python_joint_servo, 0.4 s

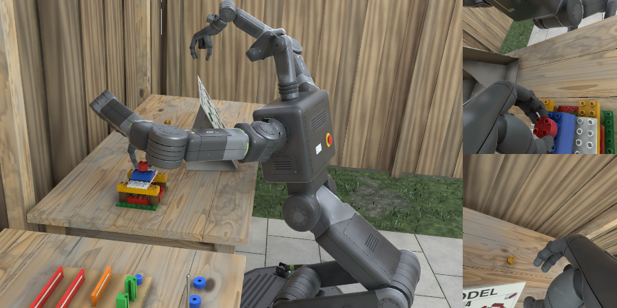R joints 145 43 -94 78 92 -88 35, 602 -260 352, 0 0 -100, 100 0 0, 44, tips 15 17 124, 24 76 125, 6 76 126, -10 40 66, -22 40 59. L joints 131 70 -108 93 136 -100 -95, 429 348 122, 0 0 -100, 53 85 0, 24, tips 15 -27 124, 23 -66 125, 5 -66 125, -10 -42 56, -22 -42 51. Torso joints 119. Base. Camera -426 1409 724, 42 -82 -38, -88 -48 6
right.servo_j([2.532, 0.754, -1.635, 1.364, 1.606, -1.540, 0.615])
right.gripper.move(0.044)
right.move_thumb(0.015, 0.017, 0.124)
right.move_index(0.024, 0.076, 0.125)
right.move_middle(0.006, 0.076, 0.126)
right.move_ring(-0.010, 0.040, 0.066)
right.move_little(-0.022, 0.040, 0.059)
left.servo_j([2.279, 1.214, -1.887, 1.618, 2.370, -1.745, -1.659])
left.gripper.move(0.024)
left.move_thumb(0.015, -0.027, 0.124)
left.move_index(0.023, -0.066, 0.125)
left.move_middle(0.005, -0.066, 0.125)
left.move_ring(-0.010, -0.042, 0.056)
left.move_little(-0.022, -0.042, 0.051)
torso.move(0.119)
base.move(0.000, 0.000, 0.000)

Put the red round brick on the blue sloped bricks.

right.move_little(-0.021, 0.039, 0.059)
left.servo_j([2.260, 1.210, -1.891, 1.618, 2.358, -1.740, -1.671])
left.gripper.move(0.009)
left.move_thumb(0.017, -0.050, 0.117)
left.move_index(0.022, -0.053, 0.121)
left.move_middle(0.005, -0.054, 0.120)
left.move_ring(-0.011, -0.042, 0.056)
left.move_little(-0.021, -0.041, 0.052)
